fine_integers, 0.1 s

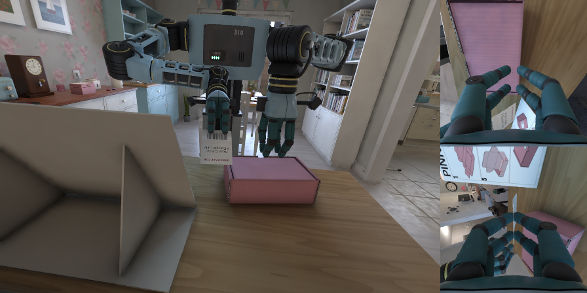R 491 -36 164, 85 2 -52, -52 -2 -85, 0, tips 18 -6 130, 19 6 130, -19 6 131, -19 -6 131. L 558 94 145, -1 1 -100, 100 4 -1, 9, tips 19 13 131, 19 -12 131, -19 -12 131, -19 12 131. Base. Camera 984 -50 323, -92 4 -38, 2 100 5
49125,-3554,16355,-16198,15769,-8894,0,1842,-594,12995,1857,588,13023,-1857,577,13077,-1857,-604,13080,55785,9356,14500,-21646,-22628,28,859,1858,1275,13125,1857,-1204,13071,-1857,-1218,13109,-1857,1216,13076,0,0,0

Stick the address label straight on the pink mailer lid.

48558,5476,15356,-16510,16000,-8484,0,1840,55,12755,1857,-431,12560,-1857,-588,12505,-1857,618,12498,56707,9134,14224,-21824,-22615,75,882,1857,1222,13074,1857,-1214,13080,-1857,-1252,13121,-1857,1279,13091,0,-7,0
